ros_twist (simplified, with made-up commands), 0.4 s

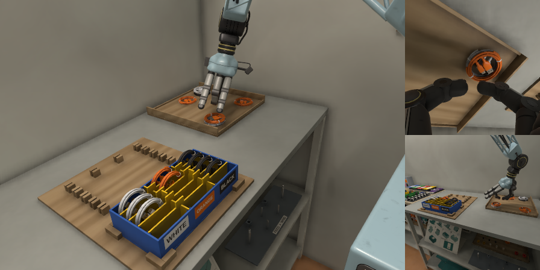R 778 -244 930, 7 28 -96, -54 82 20, 13, tips 0 -19 158, 30 124 157, 0 17 160, -30 122 159. Base. Camera 136 476 1339, 62 -62 -49, -73 -68 -5

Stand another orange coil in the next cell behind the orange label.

twist: {linear: {x: 0.000, y: 0.001, z: -0.015}, angular: {x: 0.00, y: 0.00, z: 0.01}}
gripper: {position: 0.013}
thumb: {thumb_x: 0.000, thumb_y: 0.000, thumb_z: 0.000}
index: {index_x: 0.000, index_y: 0.000, index_z: 0.000}
middle: {middle_x: 0.000, middle_y: 0.000, middle_z: 0.000}
ring: {ring_x: 0.000, ring_y: 0.000, ring_z: 0.000}
cmd_vel: {linear: {x: 0.000, y: 0.000}, angular: {z: 0.000}}
